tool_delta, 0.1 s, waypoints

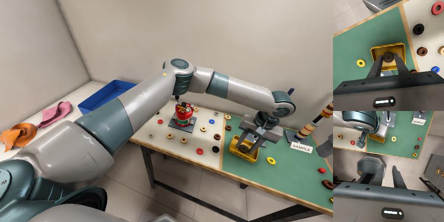R 387 271 150, 0 100 0, 93 0 -37, 29. L 357 521 317, 0 100 0, -81 0 58, 43. Base. Camera 1318, 0 67 74, 100 0 0

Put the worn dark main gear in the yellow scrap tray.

R500500500499500500500 L500500500500500500512 B500499500
